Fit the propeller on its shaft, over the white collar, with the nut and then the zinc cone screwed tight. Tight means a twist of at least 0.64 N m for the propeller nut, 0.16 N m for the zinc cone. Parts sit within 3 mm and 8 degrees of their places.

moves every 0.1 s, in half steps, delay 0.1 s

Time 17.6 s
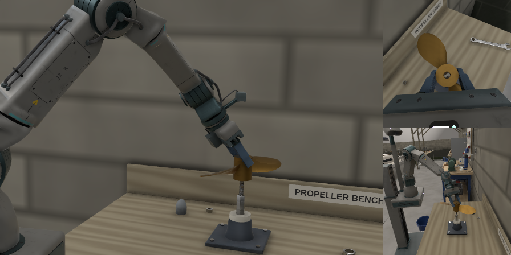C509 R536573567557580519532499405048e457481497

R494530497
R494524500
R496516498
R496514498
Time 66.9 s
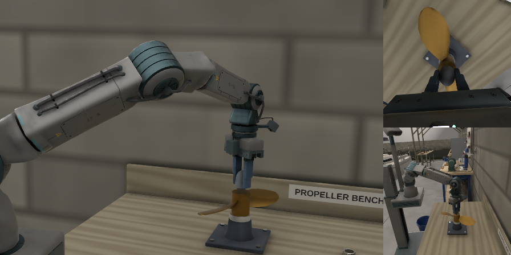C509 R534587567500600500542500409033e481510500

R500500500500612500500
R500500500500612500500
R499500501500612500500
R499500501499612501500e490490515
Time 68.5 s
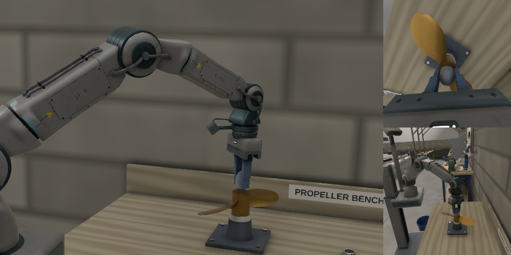C509 R535587567500600500477499597033e468501517

R501500501497612500500e488500519
R501500501497610500500
R501500501497610500500
R501500501497612500500
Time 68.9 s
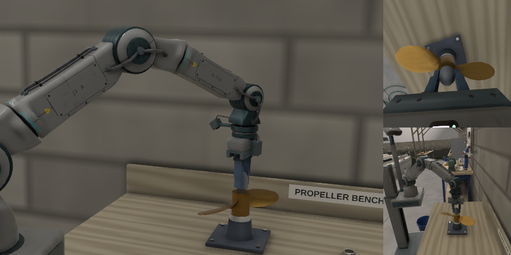C509 R535587567500600501557499582033e466501522

R500500500497612500500
R500500500497612500500
R500500500497612500500
R500500500497610500500
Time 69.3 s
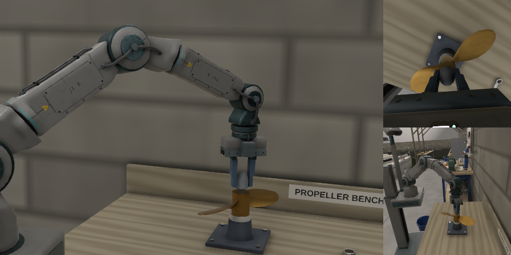C509 R535587567500600501599500512033e462501527

R500500500497610500500e490508518
R500500500499612499500
R500500500499588499500
R500500500499542499500
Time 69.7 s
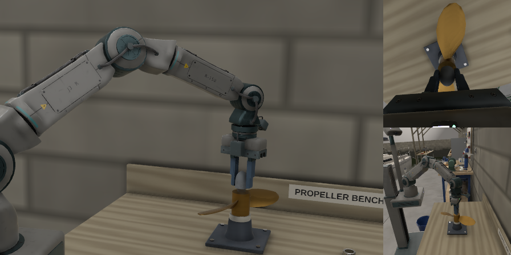C509 R535587567500600500576500434033e460503531

hold
hold
R500500500500500500512
hold
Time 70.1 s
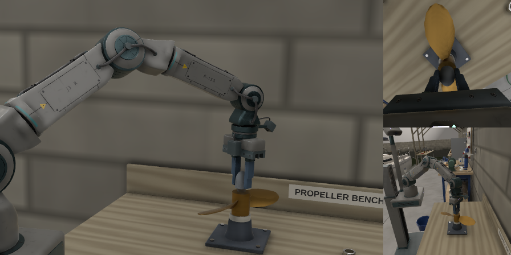C509 R535587567500600500562500422033e459503532

hold
hold
R500500500499492499500
R500500500500454500500
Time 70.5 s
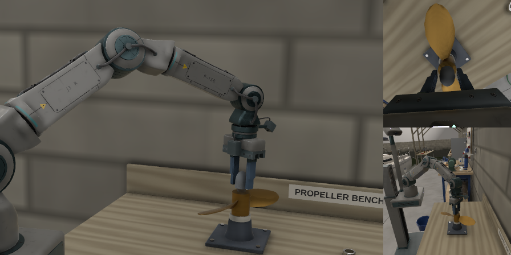C509 R535587567500600501562501422045e459503532

R500500500500412500500
R501498499500392500500
R500498500501388501500
R500500500501388501500
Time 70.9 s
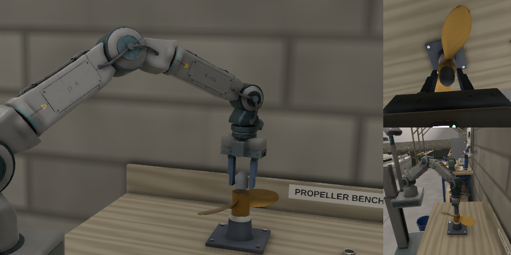C509 R535587567500600500594500465045e460502530

R500500500500390500500
R499500499500390500500
R500500500501388501500e518498472
R500500500501388501500
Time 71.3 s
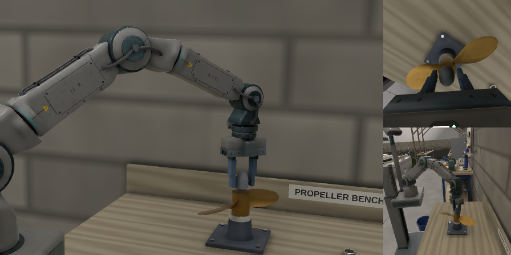C509 R535587567500600500589500546045e463501525

R500500500500388500500
R499498501500390500500
R500500500501390501500
R501500499501388501500
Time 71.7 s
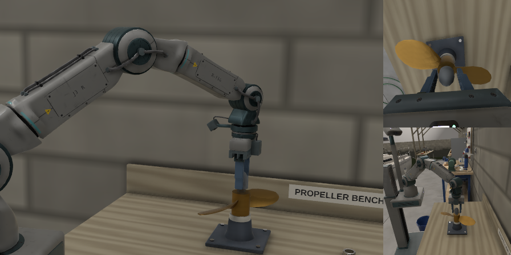C509 R535587567500600500525500597045e466501520

R501500499500388500500e518504475
R499500499500390500500
R499500499500390500500
R499500501500388500500
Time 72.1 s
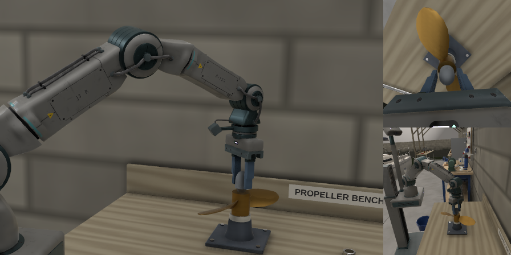C509 R535587567500600500445500583045e470502515

R499500501500388500500
R500500500500388500500
R500500500501388501500e519512476
R500500500501390501500
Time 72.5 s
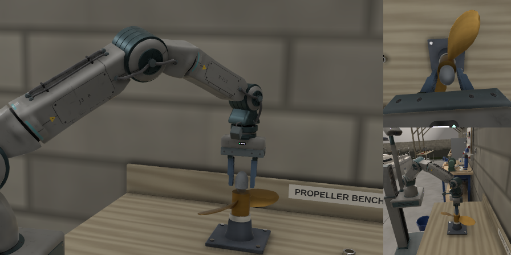C509 R535587567500600500401500514045e473503511

R501500499500390500500
R499500499500388500500
R499500501500388500500
R500500500500390500500e518516478
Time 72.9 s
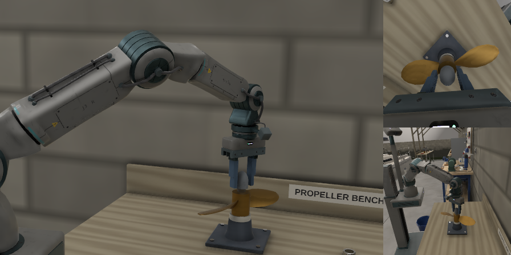C509 R534587567500600500423500436045e476505506

R500500500500390500500
R501500499501388501500
R500500500501388501500
R499500499500390500500
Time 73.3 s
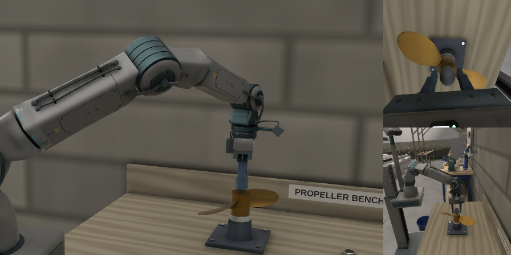C509 R535587567500600500496500400045e480509502

R500500500501396499500
R500500500500434500500
hold
hold
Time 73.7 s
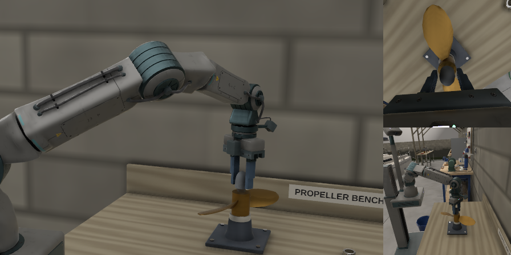C509 R535587567500600500561500421045e482511500

hold
R500500500500500500460
R500500500500500500460
R500500500500500500460
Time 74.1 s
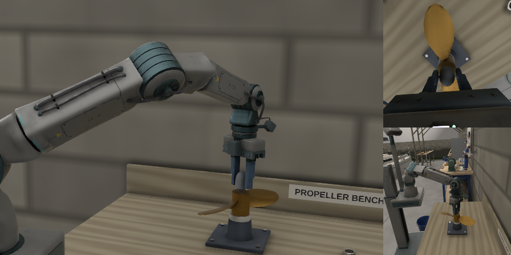C509 R534588567500600499562500422033e482511500

hold
R500500500500508500500
R500500500500546500500
R500500500500588500500e493490507
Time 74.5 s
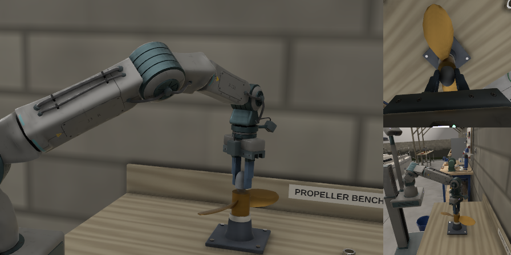C509 R534588567500600500557500418033e482511500

R500500500500608500500
R499500501500610500500
R499500501499612499500
R499500501499612499500
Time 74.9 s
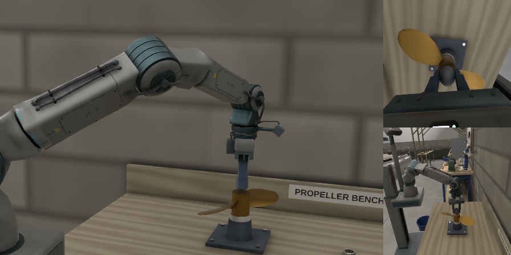C509 R535588567500600500481500402033e480508503

R500500500499612499500
R500500500499612499500e487490515
R500500500499610499500
R500500503499610499500
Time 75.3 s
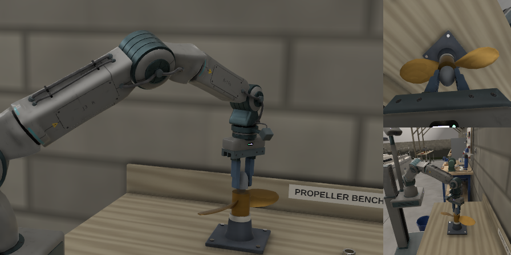C509 R535588567500600501414500449033e477505506

R500500503497612500500
R500500503497612500500
R501500501500612500500
R501500501500612500500
